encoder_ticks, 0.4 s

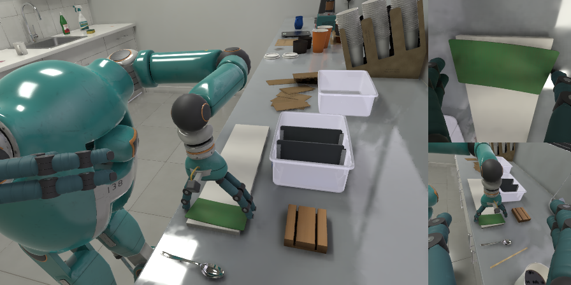R joints 26 59 58 130 128 -87 66, 308 -274 293, 41 87 -29, 91 -34 25, 126, tips 0 -75 146, 12 74 147, -12 74 147. L joints 108 31 -74 106 -96 91 -85, 410 -45 28, 14 1 -99, -99 5 -14, 126, tips 0 79 143, 12 -78 144, -12 -78 144. Torso joints 437. Base. Camera 575 -499 482, -28 81 -51, 96 29 -8
2349,2718,2704,3528,3499,1056,2800,126,0,-75,146,12,74,147,-12,74,147,3274,2404,1210,3256,957,3084,1079,126,0,79,143,12,-78,144,-12,-78,144,437,0,0,2048

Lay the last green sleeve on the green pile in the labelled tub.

2349,2718,2704,3528,3499,1056,2800,126,0,-75,146,12,74,147,-12,74,147,3252,2393,1221,3176,1020,3087,1003,126,0,71,145,12,-73,146,-12,-74,146,437,0,0,2048
